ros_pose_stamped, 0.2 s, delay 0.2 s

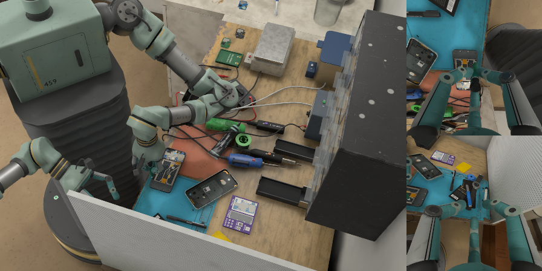R 411 -30 141, 71 50 -50, 49 -86 -15, 36, tips 0 -26 146, 23 13 147, -22 12 146. L 334 134 99, 0 0 -100, -25 -97 0, 6, tips 0 14 146, 9 -5 147, -8 -3 146. Base. Camera 1015 -79 1259, -50 29 -82, 48 87 1
right_pose: {position: {x: 0.4110, y: -0.0300, z: 0.1411}, orientation: {x: -0.846, y: -0.188, z: -0.461, w: 0.191}}
right_gripper: {position: 0.0355}
right_thumb: {thumb_x: 0.0000, thumb_y: -0.0259, thumb_z: 0.1465}
right_index: {index_x: 0.0228, index_y: 0.0131, index_z: 0.1468}
right_middle: {middle_x: -0.0217, middle_y: 0.0125, middle_z: 0.1462}
left_pose: {position: {x: 0.3337, y: 0.1345, z: 0.0995}, orientation: {x: -0.992, y: 0.125, z: 0.001, w: 0.000}}
left_gripper: {position: 0.0061}
left_thumb: {thumb_x: 0.0000, thumb_y: 0.0141, thumb_z: 0.1460}
left_index: {index_x: 0.0094, index_y: -0.0046, index_z: 0.1466}
left_middle: {middle_x: -0.0081, middle_y: -0.0032, middle_z: 0.1458}
base: {forward: 0.0000, left: 0.0000, turn_left: 0.000}

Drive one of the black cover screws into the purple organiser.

right_pose: {position: {x: 0.4111, y: -0.0300, z: 0.1412}, orientation: {x: -0.846, y: -0.188, z: -0.461, w: 0.190}}
right_gripper: {position: 0.0357}
right_thumb: {thumb_x: 0.0000, thumb_y: -0.0254, thumb_z: 0.1461}
right_index: {index_x: 0.0223, index_y: 0.0132, index_z: 0.1462}
right_middle: {middle_x: -0.0219, middle_y: 0.0125, middle_z: 0.1462}
left_pose: {position: {x: 0.3341, y: 0.1344, z: 0.0979}, orientation: {x: -0.990, y: 0.143, z: 0.001, w: 0.000}}
left_gripper: {position: 0.0164}
left_thumb: {thumb_x: 0.0010, thumb_y: -0.0119, thumb_z: 0.1295}
left_index: {index_x: -0.0116, index_y: 0.0174, index_z: 0.1276}
left_middle: {middle_x: 0.0079, middle_y: 0.0118, middle_z: 0.1333}
base: {forward: -0.0001, left: 0.0001, turn_left: 0.000}
